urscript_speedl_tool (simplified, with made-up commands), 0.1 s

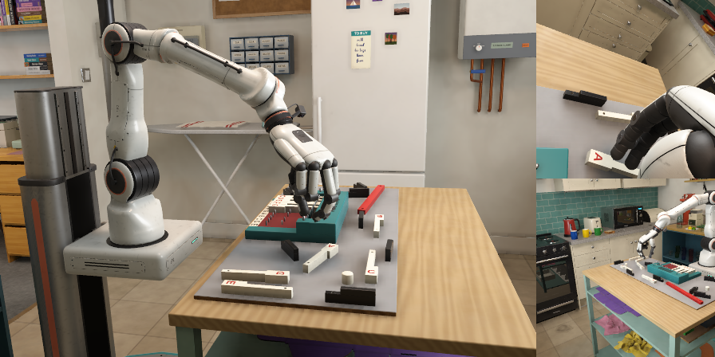R 87 326 1089, -2 100 1, 69 2 -72, 25, tips 21 43 177, 34 89 178, 9 89 178, -14 57 94, -31 55 85. Base. Camera 434, -1 22 97, 100 3 0

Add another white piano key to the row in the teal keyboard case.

speedl(in_tool([-0.095, 0.108, 0.052, 0.00, 0.00, -0.59]), a=5)
rq_move(209)
set_thumb([0.000, 0.000, 0.000])
set_index([0.000, 0.000, 0.000])
set_middle([0.000, 0.000, 0.000])
set_ring([0.000, 0.000, 0.000])
set_little([0.000, 0.000, 0.000])
set_base([0.000, 0.000, 0.00])
